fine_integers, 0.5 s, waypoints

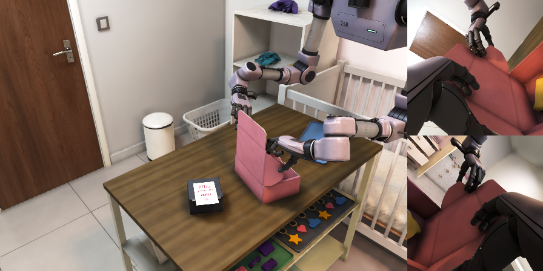R 474 -124 1000, 43 35 -83, 16 88 45, 61, tips 13 9 124, 24 84 126, 5 84 125, -11 40 66, -27 38 60. L 485 120 1000, 40 -38 -83, -9 89 -45, 61, tips 14 -8 124, 24 -85 125, 5 -83 125, -11 -40 66, -27 -38 59. Base. Camera 1074 853 1656, -35 -78 -52, -91 42 -3
47436,-12416,99980,3600,26554,5962,6054,1342,864,12435,2390,8449,12570,500,8387,12523,-1129,3999,6625,-2705,3767,5994,48472,12033,100004,-2554,26831,-6171,6072,1353,-833,12435,2393,-8464,12530,500,-8347,12511,-1127,-3972,6622,-2710,-3784,5923,0,0,0

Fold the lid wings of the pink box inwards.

46543,-11110,99899,6708,25765,6053,5885,1639,1057,12439,2408,8489,12570,500,8473,12529,-1131,3993,6626,-2706,3766,6003,47534,10850,99936,-5708,26148,-6345,4740,1541,-1923,12380,2341,-7851,12530,500,-7814,12426,-1127,-4022,6372,-2710,-3784,5723,1,-2,-2
